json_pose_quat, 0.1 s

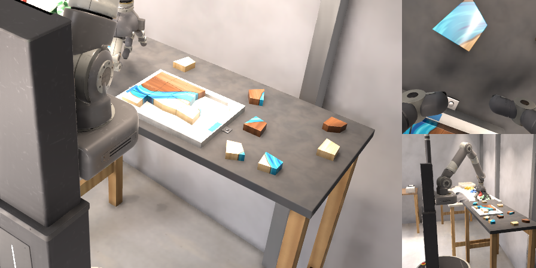R 492 244 64, -1 1 -100, 93 36 0, 46, tips 0 -36 158, 30 123 159, 0 34 160, -30 124 157. Base. Camera -679 -729 926, 70 40 -59, 55 -83 9
{"arm": {"position": [0.492, 0.244, 0.064], "rotation": [0.006, -0.564, -0.825, -0.004], "gripper": 0.046, "thumb": [0.000, -0.036, 0.158], "index": [0.030, 0.123, 0.159], "middle": [0.000, 0.034, 0.160], "ring": [-0.030, 0.124, 0.157]}, "base": [0.000, 0.000, 0.000]}

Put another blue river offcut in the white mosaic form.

{"arm": {"position": [0.473, 0.282, 0.063], "rotation": [0.005, -0.696, -0.718, 0.000], "index": [0.030, 0.126, 0.156], "middle": [0.000, 0.033, 0.159]}}
